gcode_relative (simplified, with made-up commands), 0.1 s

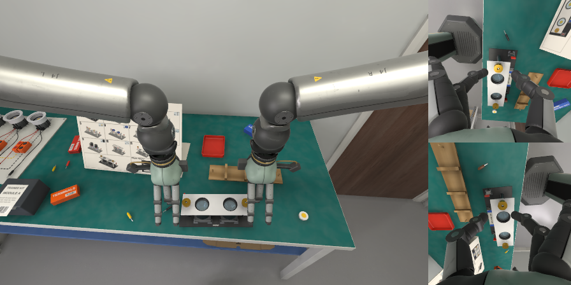R 437 -118 991, 0 0 -100, -100 1 0, 41, tips 0 -30 145, 23 103 129, 0 29 146, -23 103 129. L 433 120 989, -1 0 -100, 100 -1 -1, 42, tips 0 31 145, 23 -101 131, 0 -29 147, -23 -101 131. Base. Head 0 48. Camera 135 0 1527, 67 0 -75, 0 -100 0

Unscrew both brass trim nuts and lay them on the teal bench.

T1 G91 G1 X-1.0 Y2.1 Z-3.0 A0.0 B0.0 C-10.0 S41.7
T2 G91 G1 X0.0 Y-1.9 Z-2.0 A0.0 B0.0 C-9.0 S41.5
